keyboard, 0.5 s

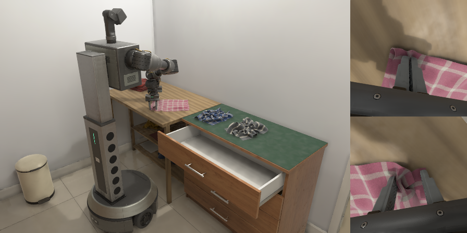R -195 876 2103, 3 100 0, -100 3 -2, 40. L -183 871 2294, 0 100 0, 100 0 2, 2. Base. Camera 1670, -1 41 91, 100 2 0

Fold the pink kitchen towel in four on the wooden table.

R> d7 s1 x17
